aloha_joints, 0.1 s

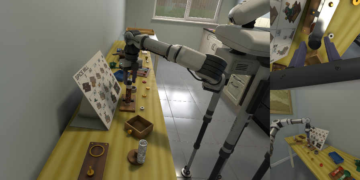R joints -66 118 80 98 61 95 -164, 708 86 1024, 0 0 -100, -79 -61 0, 40. Torso joints 548. Camera 664 874 1402, 1 -88 -48, -99 -6 8
[-1.147, 2.055, 1.398, 1.718, 1.066, 1.653, -2.867, 0.37, 0.548]

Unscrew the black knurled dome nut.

[-1.134, 2.003, 1.353, 1.715, 1.108, 1.704, -2.517, 0.37, 0.547]
